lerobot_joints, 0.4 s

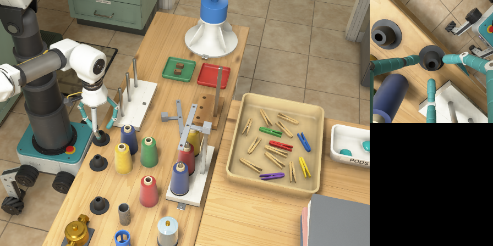R joints 56 74 -90 137 58 -75 -35, 353 -289 52, 0 0 -100, -21 98 0, 44, tips 0 -28 199, 25 14 199, -25 15 199. Torso joints 463. Base. Camera 779 -1216 1214, -10 65 -75, 98 19 3
{"j1.pos": 55.7, "j2.pos": 73.5, "j3.pos": -90.3, "j4.pos": 136.7, "j5.pos": 58.3, "j6.pos": -75.3, "j7.pos": -34.6, "grip.pos": 25, "thumb_x.pos": 0.0, "thumb_y.pos": -28.2, "thumb_z.pos": 199.0, "index_x.pos": 24.7, "index_y.pos": 14.1, "index_z.pos": 198.8, "middle_x.pos": -25.0, "middle_y.pos": 14.5, "middle_z.pos": 198.8, "t1.pos": 463.1, "forward.pos": 0.0, "left.pos": 0.0, "turn_left.pos": 0.0}

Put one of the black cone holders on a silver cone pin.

{"j1.pos": 52.9, "j2.pos": 71.8, "j3.pos": -91.7, "j4.pos": 133.7, "j5.pos": 54.6, "j6.pos": -72.6, "j7.pos": -34.5, "grip.pos": 26, "thumb_x.pos": 0.0, "thumb_y.pos": -28.8, "thumb_z.pos": 199.3, "index_x.pos": 25.2, "index_y.pos": 14.3, "index_z.pos": 199.2, "middle_x.pos": -25.1, "middle_y.pos": 14.2, "middle_z.pos": 199.2, "t1.pos": 463.1, "forward.pos": 0.1, "left.pos": 0.0, "turn_left.pos": 0.0}
